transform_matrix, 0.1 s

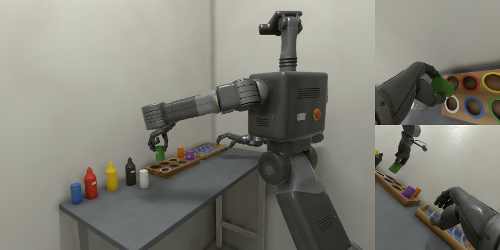R 493 -85 92, 55 54 -64, 45 45 77, 31, tips 15 24 124, 21 70 125, 4 70 125, -12 71 122, -28 73 109. L 518 325 135, 1 -1 -100, -68 -73 0, 41, tips 15 -16 125, 24 -73 126, 7 -71 125, -10 -43 56, -22 -41 51. Base. Camera -572 827 448, 84 -53 -16, -54 -84 -3
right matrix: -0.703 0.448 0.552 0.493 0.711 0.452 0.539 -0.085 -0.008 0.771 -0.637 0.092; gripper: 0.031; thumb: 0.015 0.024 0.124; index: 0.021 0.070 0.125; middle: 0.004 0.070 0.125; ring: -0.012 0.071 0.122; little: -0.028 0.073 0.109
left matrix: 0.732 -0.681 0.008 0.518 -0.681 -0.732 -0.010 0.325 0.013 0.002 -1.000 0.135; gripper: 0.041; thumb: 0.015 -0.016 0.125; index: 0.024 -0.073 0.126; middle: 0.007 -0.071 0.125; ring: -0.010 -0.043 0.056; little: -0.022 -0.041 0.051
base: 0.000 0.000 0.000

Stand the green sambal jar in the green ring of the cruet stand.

right matrix: -0.703 0.447 0.552 0.493 0.711 0.453 0.538 -0.085 -0.009 0.771 -0.637 0.092; thumb: 0.015 0.023 0.124; middle: 0.004 0.071 0.125
left matrix: 0.646 -0.763 0.001 0.517 -0.763 -0.646 -0.019 0.288 0.015 0.012 -1.000 0.136; gripper: 0.027; thumb: 0.015 -0.026 0.123; index: 0.023 -0.067 0.125; middle: 0.006 -0.066 0.124; little: -0.021 -0.041 0.051
